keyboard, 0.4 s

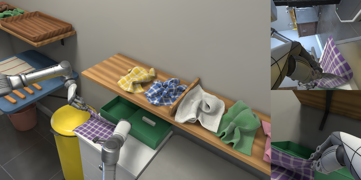R -12 816 763, 3 73 69, 44 -63 65, 0, tips 18 45 135, 27 53 135, 8 50 135, -11 47 60. L -222 813 891, 83 53 -20, 23 0 97, 0, tips 18 -45 135, 25 -56 136, 7 -51 135, -11 -46 60. Base. Camera 1637, 4 60 80, 100 -7 0

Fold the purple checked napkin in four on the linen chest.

R> a10 f15 s15 l1 L> a11 f16 s17 e1
